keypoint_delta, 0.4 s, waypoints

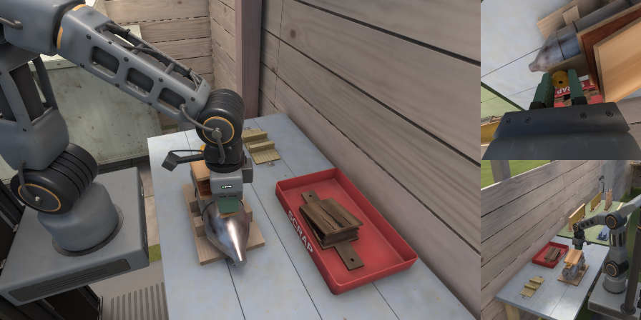R -29 400 352, 1 100 0, -9 0 100, 26. Camera 564, -1 64 77, 100 1 0

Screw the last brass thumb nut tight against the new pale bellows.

R498500499479500533517500468
